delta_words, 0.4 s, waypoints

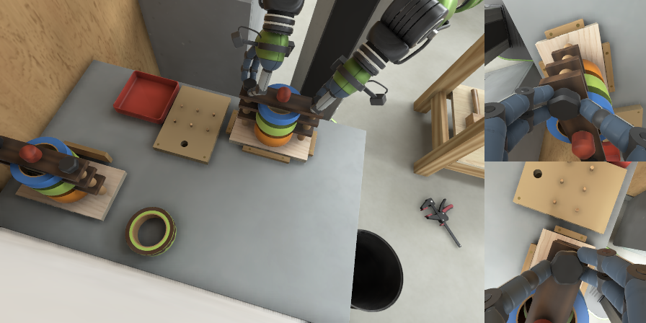R 50 510 444, -28 96 -1, -16 -3 99, 25, tips 0 -21 144, 12 20 146, -12 21 146. L 214 510 398, -20 96 19, -62 3 -78, 25, tips 0 22 144, 12 -20 146, -12 -20 146. Base. Camera 1521, 5 91 42, 100 -6 0

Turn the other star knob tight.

R right 1 up 1 near 1 ccw 2 close 13t500500500i500501500m500500500 L right 1 away 1 ccw 3 close 13t500500500i500500500m500500500 B500500500
